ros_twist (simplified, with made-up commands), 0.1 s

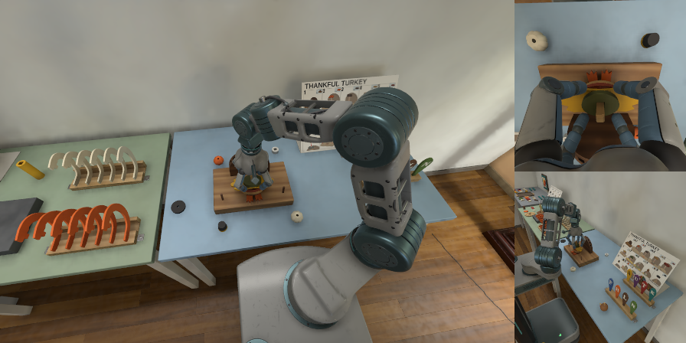R 421 118 127, -1 0 -100, 72 70 0, 68, tips 0 -44 157, 44 0 158, 0 44 158, -44 0 158. Base. Head -7 54. Camera 12 154 742, 58 -8 -81, -13 -99 0

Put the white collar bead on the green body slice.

twist: {linear: {x: 0.000, y: 0.000, z: 0.045}, angular: {x: 0.00, y: 0.00, z: 0.00}}
gripper: {position: 0.068}
thumb: {thumb_x: 0.000, thumb_y: 0.000, thumb_z: 0.000}
index: {index_x: 0.000, index_y: 0.000, index_z: 0.000}
middle: {middle_x: 0.000, middle_y: 0.000, middle_z: 0.000}
ring: {ring_x: 0.000, ring_y: 0.000, ring_z: 0.000}
cmd_vel: {linear: {x: 0.000, y: 0.000}, angular: {z: 0.00}}
head: {pan: 0.00, tilt: 0.00}
